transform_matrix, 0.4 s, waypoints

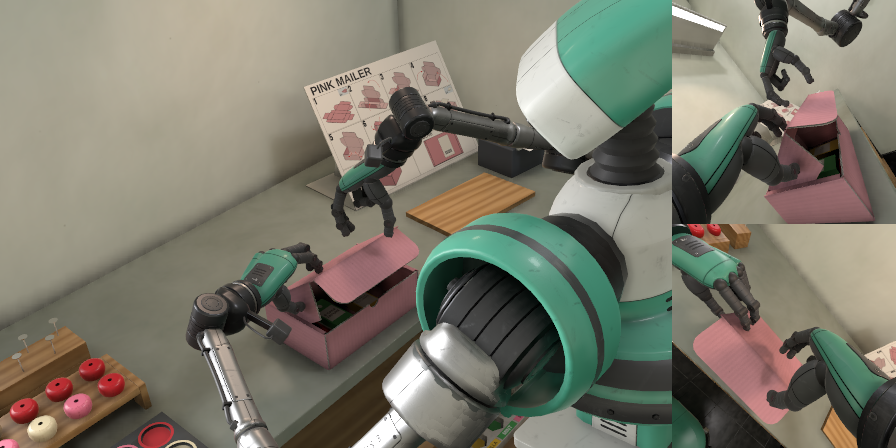R 469 -30 193, -12 -2 -99, 95 29 -12, 61, tips 15 9 124, 24 85 125, 6 85 125, -10 40 66, -21 39 60. L 495 94 134, 16 -67 -73, -18 71 -69, 51, tips 15 -14 124, 24 -79 125, 7 -80 125, -10 -41 66, -21 -39 60. Base. Camera -283 690 808, 65 -57 -50, -69 -72 -9
right matrix: -0.294 0.948 -0.119 0.469 0.956 0.294 -0.020 -0.030 0.016 -0.120 -0.993 0.193; gripper: 0.061; thumb: 0.015 0.009 0.124; index: 0.024 0.085 0.125; middle: 0.006 0.085 0.125; ring: -0.010 0.040 0.066; little: -0.021 0.039 0.060
left matrix: -0.970 -0.179 0.161 0.495 -0.241 0.705 -0.667 0.094 0.006 -0.686 -0.728 0.134; gripper: 0.051; thumb: 0.015 -0.014 0.124; index: 0.024 -0.079 0.125; middle: 0.007 -0.080 0.125; ring: -0.010 -0.041 0.066; little: -0.021 -0.039 0.060
base: 0.000 0.000 0.000

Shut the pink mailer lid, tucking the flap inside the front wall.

right matrix: -0.187 0.973 -0.134 0.469 0.982 0.186 -0.023 -0.011 0.003 -0.136 -0.991 0.169; gripper: 0.060; middle: 0.006 0.084 0.125
left matrix: -0.971 -0.178 0.161 0.495 -0.240 0.706 -0.667 0.095 0.005 -0.686 -0.728 0.134; gripper: 0.049; thumb: 0.014 -0.015 0.124; index: 0.024 -0.078 0.125
